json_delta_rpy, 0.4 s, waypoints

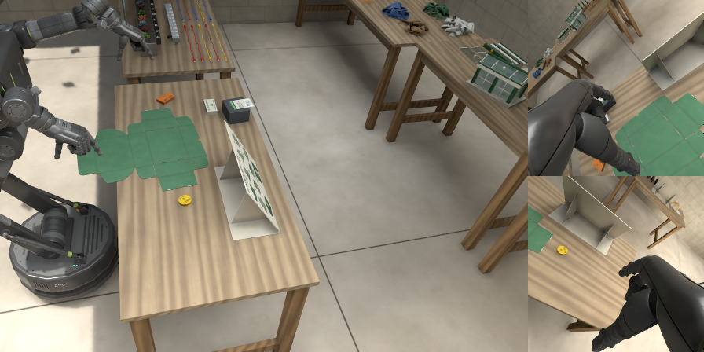R 325 -512 455, 0 0 -100, 100 0 0, 72, tips 15 -12 123, 15 105 124, 6 43 74, -10 40 66, -21 39 60. L 499 -54 511, 1 0 -100, -100 0 -1, 72, tips 15 12 123, 15 -105 124, 6 -43 74, -10 -40 66, -21 -39 60. Base. Camera 583 -1532 1324, 22 68 -70, 97 -22 9

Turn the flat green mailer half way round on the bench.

{"right": {"position": {"x": 4.3, "y": 9.9, "z": 2.7}, "rotation": {"roll": -0.5, "pitch": 0.2, "yaw": 0.0}, "thumb": {"thumb_x": -0.2, "thumb_y": 0.3, "thumb_z": 0.1}, "index": {"index_x": 0.3, "index_y": 0.2, "index_z": 0.5}, "middle": {"middle_x": 0.0, "middle_y": 0.4, "middle_z": 0.7}, "ring": {"ring_x": -0.1, "ring_y": 0.1, "ring_z": -0.2}, "little": {"little_x": -0.1, "little_y": 0.1, "little_z": 0.0}}, "left": {"position": {"x": 4.5, "y": 10.3, "z": -1.4}, "rotation": {"roll": -0.5, "pitch": 0.2, "yaw": 0.0}, "thumb": {"thumb_x": -0.1, "thumb_y": -0.3, "thumb_z": 0.1}, "index": {"index_x": -0.1, "index_y": -0.2, "index_z": 0.5}, "middle": {"middle_x": 0.0, "middle_y": -0.4, "middle_z": 0.7}, "ring": {"ring_x": -0.1, "ring_y": 0.0, "ring_z": -0.4}, "little": {"little_x": 0.4, "little_y": -0.1, "little_z": -0.6}}, "base": {"forward": 34.4, "left": 51.7, "turn_left": -1.8}}
